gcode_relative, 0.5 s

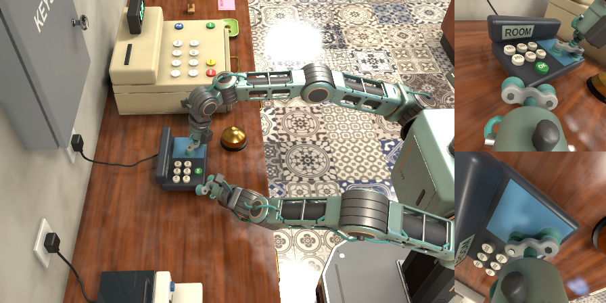R 767 -172 55, 20 11 -97, -65 -73 -21, 0. L 735 -40 53, 66 -66 -35, -70 -71 1, 0. Camera 685 763 1125, -2 -65 -76, -100 3 -1

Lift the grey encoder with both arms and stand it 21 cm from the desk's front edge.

T1 G91 G1 X-27.0 Y99.4 Z-0.7
T2 G91 G1 X-27.4 Y100.2 Z-0.3
